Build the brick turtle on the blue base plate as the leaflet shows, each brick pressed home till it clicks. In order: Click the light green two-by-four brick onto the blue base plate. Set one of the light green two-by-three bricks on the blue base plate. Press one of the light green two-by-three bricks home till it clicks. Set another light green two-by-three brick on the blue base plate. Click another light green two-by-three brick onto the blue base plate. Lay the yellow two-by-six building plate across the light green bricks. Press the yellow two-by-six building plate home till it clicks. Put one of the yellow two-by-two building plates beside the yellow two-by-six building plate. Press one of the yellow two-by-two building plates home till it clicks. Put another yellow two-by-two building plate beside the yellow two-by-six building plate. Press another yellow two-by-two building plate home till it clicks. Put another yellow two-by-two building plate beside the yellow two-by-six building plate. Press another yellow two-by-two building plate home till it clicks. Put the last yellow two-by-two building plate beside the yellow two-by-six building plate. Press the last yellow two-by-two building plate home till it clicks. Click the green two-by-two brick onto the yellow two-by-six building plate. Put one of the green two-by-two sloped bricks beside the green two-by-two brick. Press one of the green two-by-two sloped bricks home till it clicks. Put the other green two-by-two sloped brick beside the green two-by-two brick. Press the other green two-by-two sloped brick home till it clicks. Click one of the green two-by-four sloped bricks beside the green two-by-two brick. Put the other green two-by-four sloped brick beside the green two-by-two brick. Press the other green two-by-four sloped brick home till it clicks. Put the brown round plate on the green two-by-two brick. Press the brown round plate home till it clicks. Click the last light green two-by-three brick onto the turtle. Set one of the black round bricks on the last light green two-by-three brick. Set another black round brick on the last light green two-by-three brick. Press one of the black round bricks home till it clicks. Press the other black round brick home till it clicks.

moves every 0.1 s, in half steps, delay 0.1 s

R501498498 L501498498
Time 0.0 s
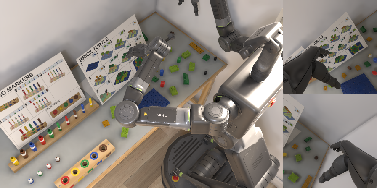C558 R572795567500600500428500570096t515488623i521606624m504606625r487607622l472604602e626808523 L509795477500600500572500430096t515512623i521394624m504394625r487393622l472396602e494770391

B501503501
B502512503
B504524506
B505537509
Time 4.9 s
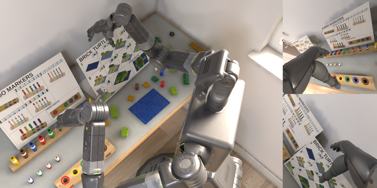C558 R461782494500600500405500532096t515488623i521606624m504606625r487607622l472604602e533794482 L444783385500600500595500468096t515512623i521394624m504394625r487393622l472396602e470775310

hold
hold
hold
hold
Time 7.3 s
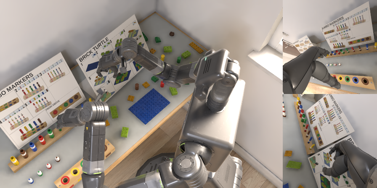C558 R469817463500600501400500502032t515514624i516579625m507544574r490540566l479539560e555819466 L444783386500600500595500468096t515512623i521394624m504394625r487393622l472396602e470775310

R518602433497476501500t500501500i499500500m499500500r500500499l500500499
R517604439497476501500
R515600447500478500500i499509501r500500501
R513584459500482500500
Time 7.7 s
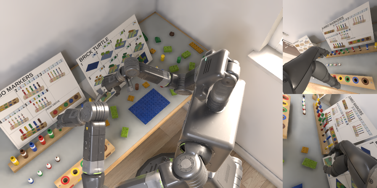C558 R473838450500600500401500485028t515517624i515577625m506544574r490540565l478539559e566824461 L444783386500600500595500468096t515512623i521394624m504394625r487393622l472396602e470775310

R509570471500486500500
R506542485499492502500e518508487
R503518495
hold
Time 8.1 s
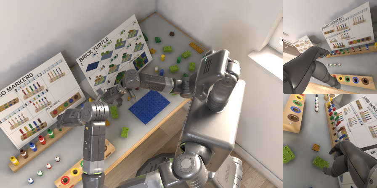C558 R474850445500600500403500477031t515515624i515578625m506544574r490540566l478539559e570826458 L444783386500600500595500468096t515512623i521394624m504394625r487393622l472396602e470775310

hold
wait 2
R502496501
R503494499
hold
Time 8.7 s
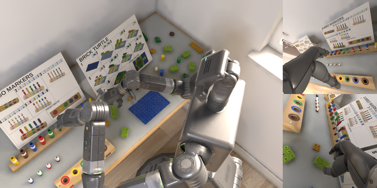C558 R474850445500600500403500477031t515515624i515578625m506544574r490540566l478539559e571826458 L444783386500600500595500468096t515512623i521394624m504394625r487393622l472396602e470775310

hold
R502498501
hold
Rt500502500i500499500
R504520502t500506500i500495500
R508552502
R510560503t500505500i500495500
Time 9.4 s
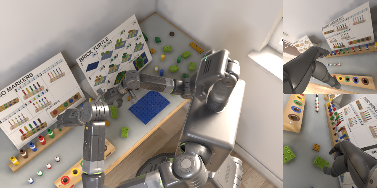C558 R474853445500600500403500477026t515518624i515576625m506544574r490540566l478539559e572826458 L444783386500600500595500468096t515512623i521394624m504394625r487393622l472396602e470775310

R506544501t500504500i500495500
R502522501t500504500i500495500
Rt500504500i500495500
Rt500504500i500495500
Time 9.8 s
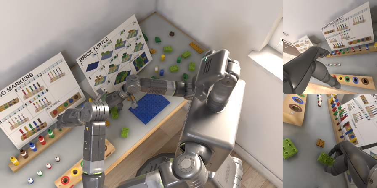C558 R475861445500600500403500477018t515523624i515570626m506543574r490540566l478539559e574827457 L444783386500600500595500468096t515512623i521394624m504394625r487393622l472396602e470775310

Rt500504500i500494500
Rt500507498i500492498
Rt501518495i502482494m500500497r500500497l501501498
Rt503529490i505472489
Rt503531488i505471488m500500497r500500497l501501497
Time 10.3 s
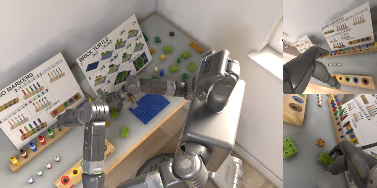C558 R475861445500600500403500477014t515526624i515567625m506544573r490540564l479539558e574827457 L444783386500600500595500468096t515512623i521394624m504394625r487393622l472396602e470775310

Rt503531488i503471488m500500497r500500497
Rt505530489i499470487m501500497r500500497l500500498
Rt507529489m501500497r500500497l500500498
Rm500500497r500500497l500500498
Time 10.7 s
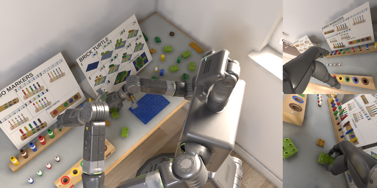C558 R475861445500600500403500477013t513527624i518567625m506544569r490540561l479540556e574827457 L444783386500600500595500468096t515512623i521394624m504394625r487393622l472396602e470775310

hold
Rt506530489m500500497r500501497l500501498
hold
Rm500500497l500501498
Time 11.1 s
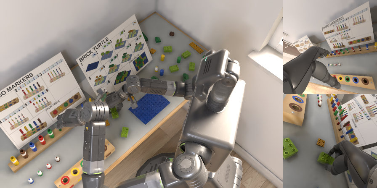C558 R475861445500600500403500477013t515527624i518567625m506544565r490541558l478541553e574827457 L444783386500600500595500468096t515512623i521394624m504394625r487393622l472396602e470775310

Rt505527491i502472489m500501498r500501499
Rt502513497i500487497m500501500
Rt499500500i499500500m500500502r500500501l500500501
Rt500499500i499501500
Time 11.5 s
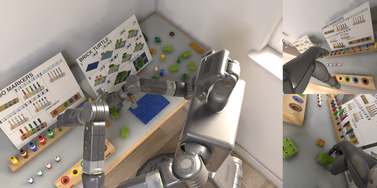C558 R475861445500600500403500477015t516526624i519567626m506544564r490542557l478541551e574827457 L444783386500600500595500468096t515512623i521394624m504394625r487393622l472396602e470775310

Rt500499500i500501500
Rt500498500i500502500
Rt500497500i500503500
Rt500489499i499510499m500499504r500499503l501498503
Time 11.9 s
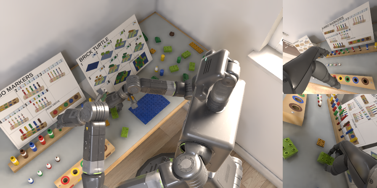C558 R475861445500600500403500477018t515524625i518569626m506544565r490541558l478541553e574827457 L444783386500600500595500468096t515512623i521394624m504394625r487393622l472396602e470775310

Rt500491500i498509500m500500506r500499504l500499503
Rt500494500i498505500m500500506
Ri498501500m500500505l500500502
Rr500500502
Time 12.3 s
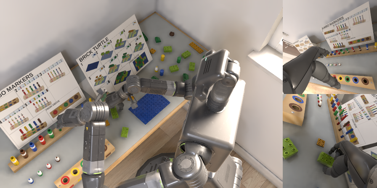C558 R475861445500600500403500477031t515515624i517579626m506544571r491540561l478540555e574827457 L444783386500600500595500468096t515512623i521394624m504394625r487393622l472396602e470775310

Rl500500502
Rr500500502l500500502
Rt500501500r500500502
hold
R500492500r500500502l501499502
R498472499
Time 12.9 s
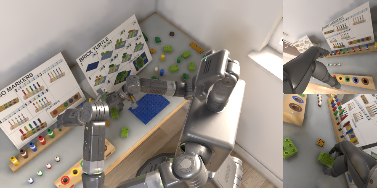C558 R475861445500600500403500477030t515515624i515578626m506543574r491540565l478540558e574827457 L444783386500600500595500468096t515512623i521394624m504394625r487393622l472396602e470775310

R496454498
R496444498
R496450498
R499470497
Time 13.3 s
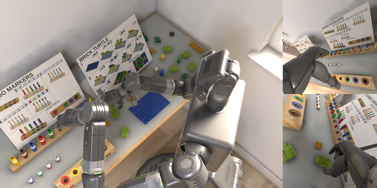C558 R474854445500600500403500477030t515515624i515578626m506543574r491540566l479539560e572826458 L444783386500600500595500468096t515512623i521394624m504394625r487393622l472396602e470775310

R501488498
hold
hold
R505500503
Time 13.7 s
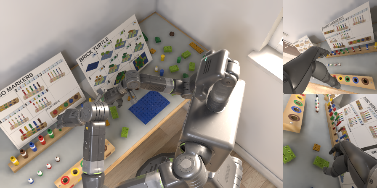C558 R474850445500600500403500477030t515515624i515578626m506543574r491540566l479539560e571826459 L444783386500600500595500468096t515512623i521394624m504394625r487393622l472396602e470775310

R507502504
R507502504
hold
hold
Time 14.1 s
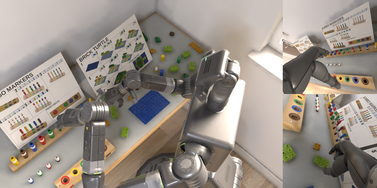C558 R475851445500600500403500477030t515515624i515578626m506543574r491540566l479539560e572826459 L444783386500600500595500468096t515512623i521394624m504394625r487393622l472396602e470775310

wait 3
R503500499
hold
hold
R501498498
hold
hold
R501528498500494500500t500505500i500495500
R501556498500488500500
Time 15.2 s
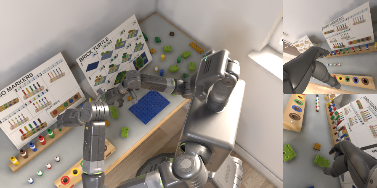C558 R475851445500600500403500477030t515515624i515578626m506543574r491540566l479539560e572826459 L444783386500600500595500468096t515512623i521394624m504394625r487393622l472396602e470775310

R503558499t500505500i500495500
R502534501500496500500t500504500i500495500
R503514499t500504500i500495500
Rt500504500i500495500
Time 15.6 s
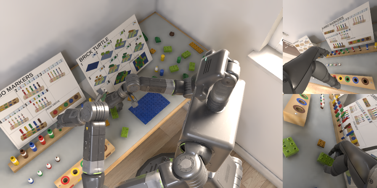C558 R475861445500600500404500472022t515521624i515572626m506543574r491540566l479539560e573826459 L444783386500600500595500468096t515512623i521394624m504394625r487393622l472396602e470775310

Rt500504500i500495500
Rt500504500i500495500
Rt500504499i500495499
Rt501516496i502484495m500500498r500500498l500500498
Rt502527491i504473490m500500497r500500497
Rt503531489i505471488m500500497l501500497
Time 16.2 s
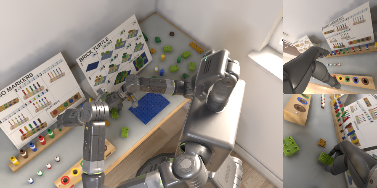C558 R475861445500600500404500472015t516525624i515566625m506543573r491540565l479539559e574826459 L444783386500600500595500468096t515512623i521394624m504394625r487393622l472396602e470775310

Rt503531489i505470488m500500497r500500497l501501497
R502488501m500500497r500500497
R502468501m500500497l500500498
R521456507500514500500m500500497r499500497l500500498e516504491
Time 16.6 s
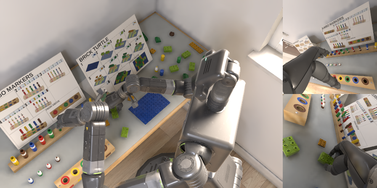C558 R475860445500600500404500472014t516526624i515566625m507543569r491540561l479540556e573826460 L444783386500600500595500468096t515512623i521394624m504394625r487393622l472396602e470775310

R557458517500534500500
R594470528500554500500m500500497r500501497l500501498
R616480537500566500500
R626490540500572500500m500501497r500501498l500501498
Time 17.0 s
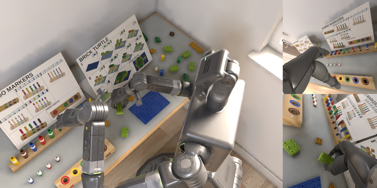C558 R488853449500600500400500497014t516526624i515566625m507543565r490541558l479540553e589828453 L444783386500600500595500468096t515512623i521394624m504394625r487393622l472396602e470775310

R631500543501576498500e625490428
R626506540501574498500e619476443
R618512538501570498500t502531489m500501499r500501499l500501499e610466464
R604516535500560500500e591464465
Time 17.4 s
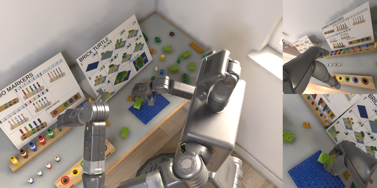C558 R513853457499600499411500547014t516526624i515566625m507544563r490541557l478541552e613823442 L444782386500600500595500468096t515512623i521394624m504394625r487393622l472396602e470775310

R581520527500548500500e570468476
R551516518501532498500r499501499e543478491
R525508509501516498500e519488503
hold
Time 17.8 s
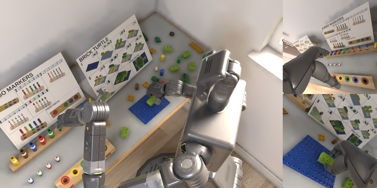C558 R527856462499600499428500570015t515526624i515566625m507545563r490542556l478542551e623819439 L444782386500600500595500468096t515512623i521394624m504394625r487393622l472396602e470775310

hold
hold
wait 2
R497500501
hold
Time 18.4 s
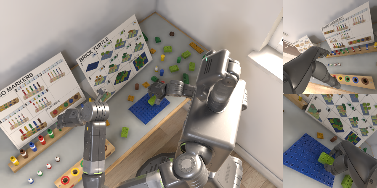C558 R528856462500600499430500571015t515526624i515566625m507545563r490542556l478542551e623819439 L444782386500600500595500468096t515512623i521394624m504394625r487393622l472396602e470775310

R497500501
hold
hold
R500506500499502502500
R501514498
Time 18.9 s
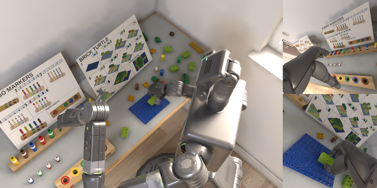C558 R527856462499600499430500571015t515526624i515566625m507545563r490542556l478542551e623819439 L444782386500600500595500468096t515512623i521394624m504394625r487393622l472396602e470775310

R501514498
R500510500
R499504502
R498502504500498500500
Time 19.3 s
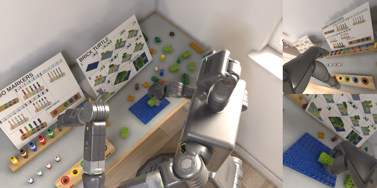C558 R527859462499600499430500572015t515526624i515566625m507545563r490542556l478542551e624819438 L444782386500600500595500468096t515512623i521394624m504394625r487393622l472396602e470775310

R501502503500502500500
R504502502500506500500
R504502497498502499500
R502500496498496499500
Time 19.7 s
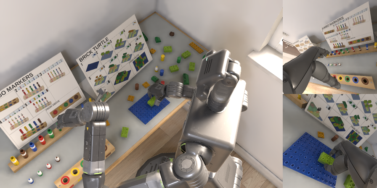C558 R527859462498600499431500573014t515526624i515566625m507545563r490542556l478542551e624819438 L444782386500600500595500468096t515512623i521394624m504394625r487393622l472396602e470775310

R497500496500498500500
R496502498500504500500
R497502501
R499504502500500500500
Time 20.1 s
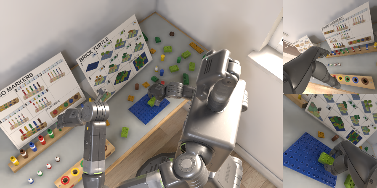C558 R527859462499600499431500573014t514526624i515566625m507545563r490542556l478542551e623819437 L444782386500600500595500468096t515512623i521394624m504394625r487393622l472396602e470775310

R501512503
R502522501500498500500
R502528501
R501534503
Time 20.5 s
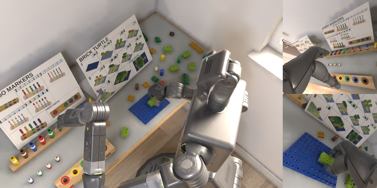C558 R527860462498600499431499572014t514526624i515566625m507545563r490542556l478542551e624819437 L444782386500600500595500468096t515512623i521394624m504394625r487393622l472396602e470775310

hold
R501528503
R501516503
R502502501499500497500
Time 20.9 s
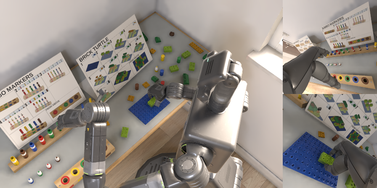C558 R527860462498600499431499572014t514526624i515566625m507545563r490542556l478542551e623819438 L444782385500600500595500468096t515512623i521394624m504394625r487393622l472396602e470775310

R502500501
hold
hold
hold
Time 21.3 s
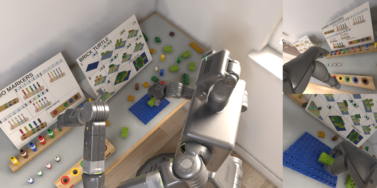C558 R527860462499600498431500572015t514526624i515566625m507545563r490542556l478542551e624819437 L444783386500600500595500468096t515512623i521394624m504394625r487393622l472396602e470775310

hold
R505500491500502500500e506496501
R512500482500506500500e510494498
R516500474500508500500e514492496
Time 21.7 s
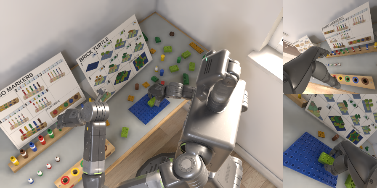C558 R528860461499600499431500573014t514526624i515566625m507545563r490542556l478542551e625818437 L444782386500600500595500468096t515512623i521394624m504394625r487393622l472396602e470775310

R515498476500508500500e511492492
R510498485
hold
hold
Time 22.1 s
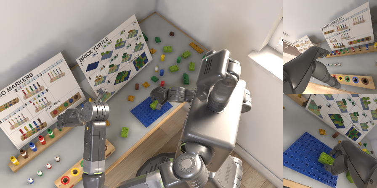C558 R531860457498600499435500576015t514526624i515566625m507545563r490542556l478542551e627817436 L444782386500600500595500468096t515512623i521394624m504394625r487393622l472396602e470775310

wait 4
R499498502
hold
hold
hold
Rt502516496i503484495
Rt499500500i500499500
R498496499t500499500i500501500
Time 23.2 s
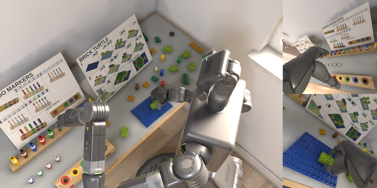C558 R531860457498600499435500576015t514525624i515566625m507545563r490542556l478542551e627817436 L444782386500600500595500468096t515512623i521394624m504394625r487393622l472396602e470775310

Rt500499500i500502500
Rt500499500i500502500
Rt500498500i500502500
Rt501494500i500506500m500499504r500500503l501498502
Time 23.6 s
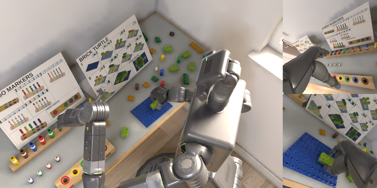C558 R530859457498600499435500576019t514523625i515569626m507545563r490542556l478542551e626817436 L444782386500600500595500468096t515512623i521394624m504394625r487393622l472396602e470775310

Rt501496500i500505500m500498507r500499503l500499503
R499500502m500499508r500498507l501498506
Rm499500506r500500504l500500504
R501488503t500497500i500503500m499500505r500499503l500500502
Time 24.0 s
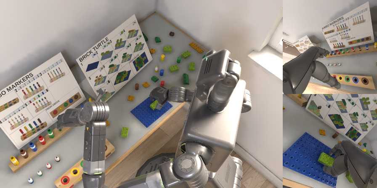C558 R530859457498600499435500576025t515519624i515574626m507543570r490541561l478540556e626817436 L444782386500600500595500468096t515512623i521394624m504394625r487393622l472396602e470775310

R502466505t500496500i500504500r500500502l500500502
R505450528501506498500m500500502
R512454566501514498500r500500502
R520464602500520500500r500500502l501500501e497496548
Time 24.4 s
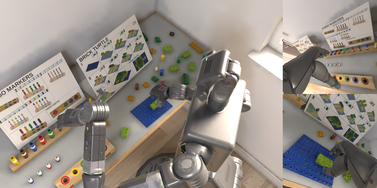C558 R531854459499600499436500576030t515516624i515578626m506543574r490541563l478540558e626817437 L444782386500600500595500468096t515512623i521394624m504394625r487393622l472396602e470775310

R525474622500522500500
R528482631500524500500l501500501
R528488633501524498500r500499501l500499501
R528490633501524498500
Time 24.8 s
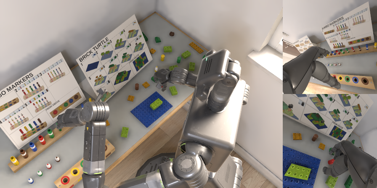C558 R536848485499600499450500586031t515515624i515578626m506543574r490541565l479540559e625816450 L444782386500600500595500468096t515512623i521394624m504394625r487393622l472396602e470775310

R527492632501524498500e489492555
R527496632501526498500e485492553
R528500631503526499500e482492551
R528502633503524499500
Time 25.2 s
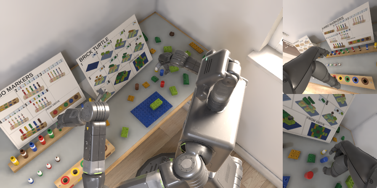C558 R542847512499600499465501594031t515515624i515578626m506543574r490540566l478539560e622814461 L444782386500600500595500468096t515512623i521394624m504394625r487393622l472396602e470775310

R527504632503524499500
R527504628501524498500
R526508621501524498500
R522510607502520501500
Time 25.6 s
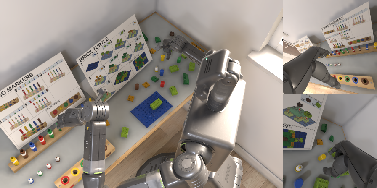C558 R548848538500600499481501598031t515515624i515578626m506543574r490540566l478539560e615813471 L444782386500600500595500468096t515512623i521394624m504394625r487393622l472396602e470775310

R518512585503516499500
R513510557503512499500e483490527
R506504526e494492515
Re500498504
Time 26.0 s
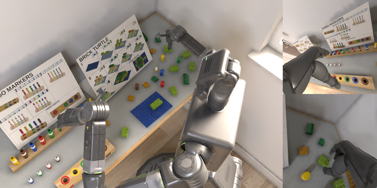C558 R551851555500600500492500600031t515515624i515578626m506543574r490540566l478539560e611811477 L444782386500600500595500468096t515512623i521394624m504394625r487393622l472396602e470775310

hold
hold
hold
hold
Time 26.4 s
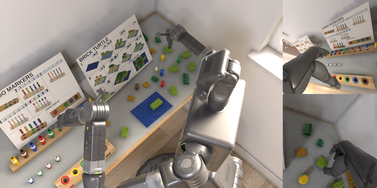C558 R551851555500600500492500600031t515515624i515578626m506543574r490540566l478539560e611811477 L444783386500600500595500468096t515512623i521394624m504394625r487393622l472396602e470775310

hold
R500498496
hold
R500498496
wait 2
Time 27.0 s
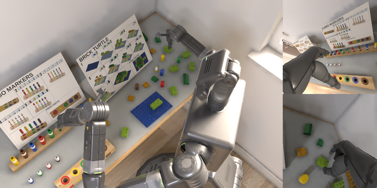C558 R551851554500600500492500600031t515515624i515578626m506543574r490540566l478539560e612812476 L444782386500600500595500468096t515512623i521394624m504394625r487393622l472396602e470775310

R501528498t500503500i500497500
R501556498t500505500i500494500
R499558497t500505500
R498532499t500505500i500494500
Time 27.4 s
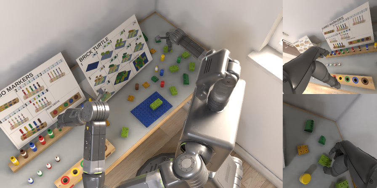C558 R551859554500600500492500600025t515519625i515574626m506543574r490540566l478539560e610814474 L444783386500600500595500468096t515512623i521394624m504394625r487393622l472396602e470775310

R499514497t500504500i500494500
Rt500504500i500494500
Rt500504500i500493500
Rt500505500i500493500
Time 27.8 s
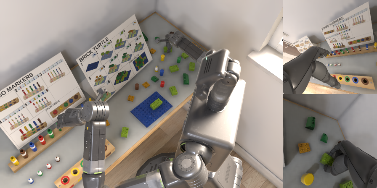C558 R551862554500600500492500600018t515523625i515568626m506543574r490540566l478539560e610814474 L444782386500600500595500468096t515512623i521394624m504394625r487393622l472396602e470775310

Rt500505499i500494498
Rt501517495i502483494m500500498r500501498l501501498
Rt503528491i505473489m500500497r500500497
Rt503532489i505471488m500500497l501501497
